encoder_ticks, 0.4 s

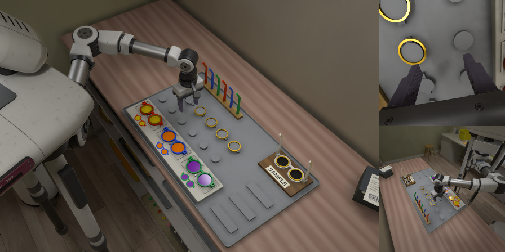R joints -40 101 93 109 81 83 41, 696 -123 71, -1 0 -100, -94 33 1, 60. Torso joints 605. Base. Camera -111 -735 1134, 52 39 -76, 59 -81 -1
1597,3196,3111,3292,2964,2997,2511,60,605,0,0,2048

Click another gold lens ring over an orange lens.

1678,3172,3141,3186,2986,2987,2537,60,605,0,0,2048
